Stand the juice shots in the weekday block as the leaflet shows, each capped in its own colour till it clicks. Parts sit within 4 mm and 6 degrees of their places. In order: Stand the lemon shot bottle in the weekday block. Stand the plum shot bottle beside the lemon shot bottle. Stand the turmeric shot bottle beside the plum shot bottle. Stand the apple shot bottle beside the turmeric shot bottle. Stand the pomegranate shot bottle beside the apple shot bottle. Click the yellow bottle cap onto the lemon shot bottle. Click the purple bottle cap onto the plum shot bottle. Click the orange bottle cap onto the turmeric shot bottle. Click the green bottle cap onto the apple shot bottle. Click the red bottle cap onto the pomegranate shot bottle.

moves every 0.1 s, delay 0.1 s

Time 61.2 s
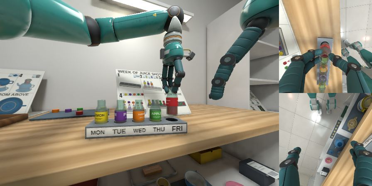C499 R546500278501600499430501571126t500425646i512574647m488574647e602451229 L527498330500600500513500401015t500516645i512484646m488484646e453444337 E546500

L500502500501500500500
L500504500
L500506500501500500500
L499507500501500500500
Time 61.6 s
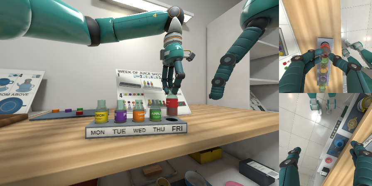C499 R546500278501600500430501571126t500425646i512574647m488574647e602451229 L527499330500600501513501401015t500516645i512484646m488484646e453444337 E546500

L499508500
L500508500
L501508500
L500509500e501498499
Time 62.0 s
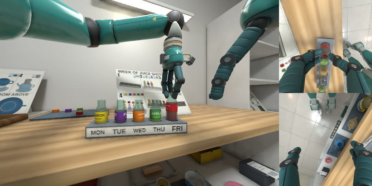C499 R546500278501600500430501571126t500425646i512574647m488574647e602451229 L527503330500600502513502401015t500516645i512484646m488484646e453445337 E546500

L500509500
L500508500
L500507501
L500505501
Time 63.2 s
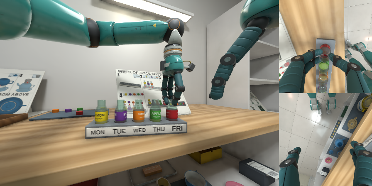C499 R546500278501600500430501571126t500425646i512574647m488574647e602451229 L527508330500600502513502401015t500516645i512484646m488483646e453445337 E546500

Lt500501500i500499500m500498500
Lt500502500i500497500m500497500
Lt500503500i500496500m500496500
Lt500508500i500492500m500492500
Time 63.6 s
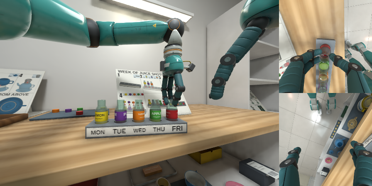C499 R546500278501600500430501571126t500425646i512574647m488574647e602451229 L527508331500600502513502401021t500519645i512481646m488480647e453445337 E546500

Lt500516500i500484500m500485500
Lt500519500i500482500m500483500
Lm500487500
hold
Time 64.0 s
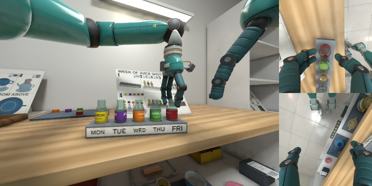C499 R546500278501600500430501571126t500425646i512574647m488574647e602451229 L527508330500600502513502401053t500536645i512466647m488466647e453445337 E546500

hold
L500493500
L499485500
L498475500
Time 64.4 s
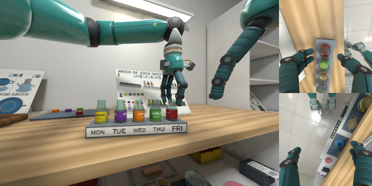C499 R546500278501600499430501571126t500425646i512574647m488574647e602451229 L527506330500600502513502401061t500540645i512462646m488461647e453445337 E546500

L494467501
L484460502e487492497
L474458503e478494497
L462464505e468496497
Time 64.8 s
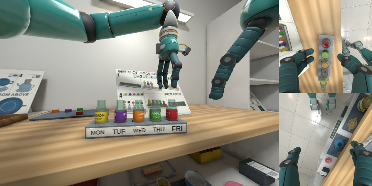C499 R546500278501600500430501571126t500425646i512574647m488574647e601451229 L522491331500600502513502401062t500540645i512462646m488461647e449441336 E546500

L453474506e459502497
L449484507
L447492508
L446496508
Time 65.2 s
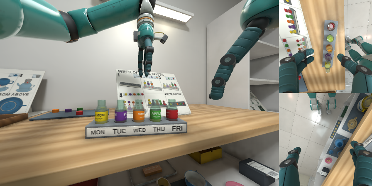C499 R546500278501600499430501571126t500425646i512574647m488574647e602451229 L502480334501600502513502401062t500540645i512462646m488461647e432442334 E546500

L445500509499501501500
L447503513
L449504519
L453504526
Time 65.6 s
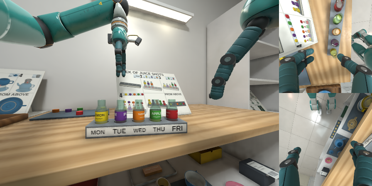C499 R546500278501600500430501571126t500425646i512574647m488574647e602451229 L478481339501600501512501401062t500540645i512462646m488461647e412449329 E546500

L457504532
L461504538e481509489
L465504542e488504492
L469504545500500501500e496501497
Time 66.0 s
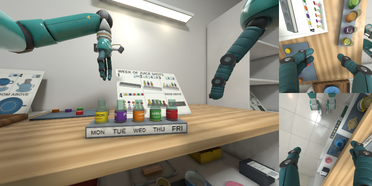C499 R546500278501600500430501571126t500425646i512574647m488574647e602451229 L459482353501600501513501401062t500540645i512462646m488461647e400456324 E546500

L472504548
L476504550
L479504552
L482504553
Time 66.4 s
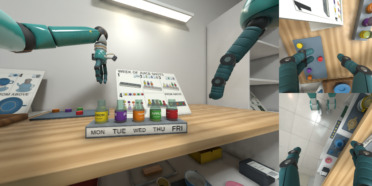C499 R546500278501600500430501571126t500425646i512574647m488574647e602451229 L447484374500600500513500401062t500540645i512462646m488461647e400456324 E546500

L484504553
L486506551
L488509548501500500500
L491522542
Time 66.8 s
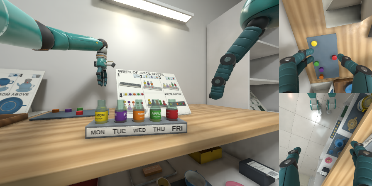C499 R546500278501600500430501571126t500425646i512574647m488574647e602451229 L439487396500600499513499401062t500540645i512462646m488461647e411452330 E546500

L494537534
L496543523
L499541513
L500534506
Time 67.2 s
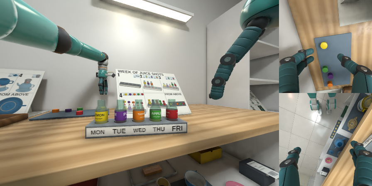C499 R546500278501600500430501571126t500425646i512574647m488574647e602451229 L436502408500600499512500401062t500540645i512462646m488461647e423452335 E546500

L501527503
L501519501e500499500
L501512501500500500500
L501506501
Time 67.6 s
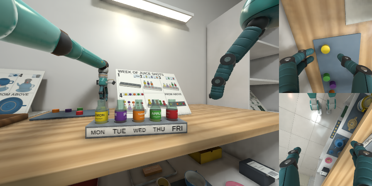C499 R546500278501600500430501571126t500425646i512574647m488574647e602451229 L436513410500600500513500401062t500540645i512462646m488461647e423453336 E546500

L500504500
hold
hold
L500500500
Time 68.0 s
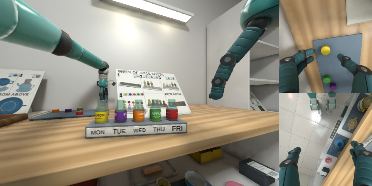C499 R546500278501600500430501571126t500425646i512574647m488574647e602451229 L436514410500600500512500401062t500540645i512462646m488461647e424453336 E546500

hold
hold
L500504499t500495500i500505500m500505500
L499509498
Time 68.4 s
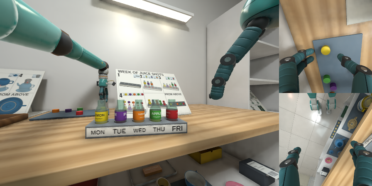C499 R546500278501600500430501571126t500425646i512574647m488574647e602451229 L436514410500600500512500401062t500540645i512462646m488461647e423453336 E546500

L499513498t500495500i500505500m500505500
L499515499t500495500i500505500m500505500
L499515499t500495500i500505500m500505500
L500514499t500495500i500505500m500505500
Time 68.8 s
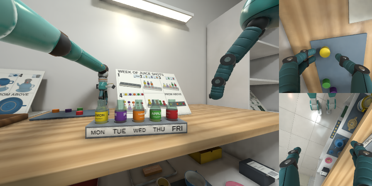C499 R546500278501600500430501571126t500425646i512574647m488574647e602451229 L435520409500600500512500401049t500534645i512468646m488467647e422454336 E546500

L500512500t500495500i500505500m500505500e503500501
L500509500t500495500i500505500m500506500e504498501
L500505500t500495500i500505500m500506500
L500503500t500495500i500505500m500506500
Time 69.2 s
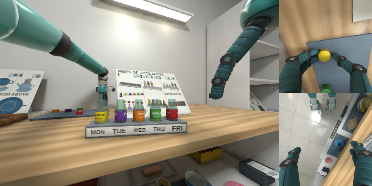C499 R546500278501600499430501571126t500425646i512574647m488574647e602451229 L436525409500600500512500401037t500528645i512474646m488474647e423454336 E546500

Lt500496500i500505500m500506500
Lt500496500i500505500m500506500
Lt500496500i500505500m500506500
Lt500501500i500505500m500501500
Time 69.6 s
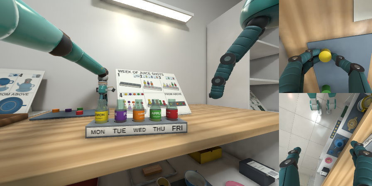C501 R546500279501600500430501572126t500425646i512574647m488574647e601451230 L436526410500600500512500401027t500523646i512479647m488480647e423455338 E546500

Lt500497499i500502499m500503499
Lt500493498i500503499m500505498
Lt500491497i500503498m500505498
Lt500493498i500503499
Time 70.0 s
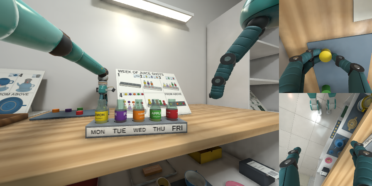C501 R546501279501600500430501572126t500425646i512574647m488574647e601451230 L436526410500600500512500401025t500523645i512480647m488481647e423455338 E546500

L500499500i500505498m500505498
L500493500m500506498
L499487498t500493498
L499482490i500505499
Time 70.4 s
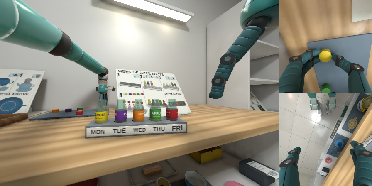C501 R546501279501600499430501572126t500425646i512574647m488574647e601451230 L436523410500600500512500401025t500522645i512480646m488481647e422454337 E546500

L500479479
L500480466
L500482456t500492498i500506499e451520477
L500484451t500491497i500506498m500507498
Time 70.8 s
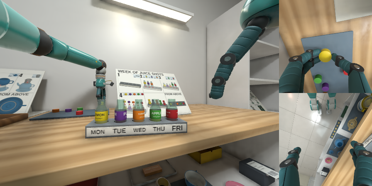C501 R546500279501600499430501572126t500425646i512574647m488574647e601451230 L437514396500600501512501401025t500522645i512480646m488481647e404459329 E546500

L499485449
L499488449i500507498
L500489449
L503490449e479505478
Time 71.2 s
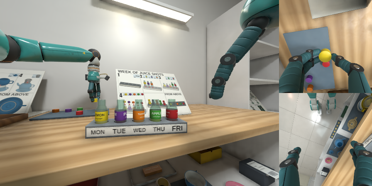C499 R546500278501600499430501571126t500425646i512574647m488574647e602451229 L436508376500600502513502401024t500522645i512480646m488481647e392466320 E546500

L508490450e483491478
L517490452e490490486
L526490456e498496497
L532490459e505494505
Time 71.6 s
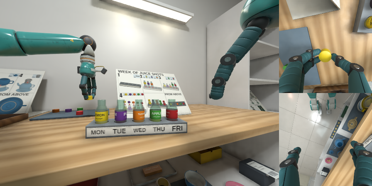C499 R546500278501600500430501571126t500425646i512574647m488574647e602451229 L441503355500600502513502401024t500522645i512480646m488481647e384466311 E546500

L534491461
L535490461
L535491461
L531492465
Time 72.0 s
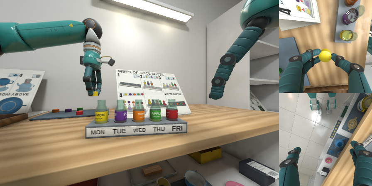C499 R546500278501600499430501571126t500425646i512574647m488574647e602451229 L456499338500600501513502401024t500522645i512480646m488481647e388464314 E546500

L526494471
L521496477
L516498482
L511499487
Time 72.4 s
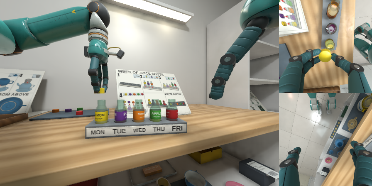C499 R546500278501600499430501571126t500425646i512574647m488574647e602451229 L466497326500600501512501401024t500522645i512480646m488481647e394460321 E546500

L507500492
L504501496
hold
hold
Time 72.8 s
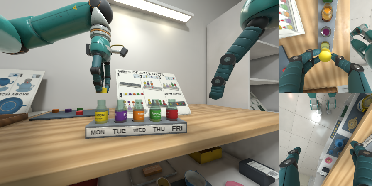C499 R546500278501600500430501571126t500425646i512574647m488574647e602451229 L469497323500600500512500401024t500522645i512480646m488481647e397458323 E546500

hold
hold
hold
hold
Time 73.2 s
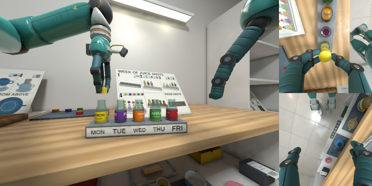C499 R546500278501600500430501571126t500425646i512574647m488574647e602451229 L469497323500600500512500401024t500522645i512480646m488481647e397458322 E546500

L500504501t500484494i500513496m500513496
L500507501501500499500t500473488i500521492m500521492
L499509501t500468484i500525489m500525489e495501496
L499510500501500499500i500525489m500525489e495499495
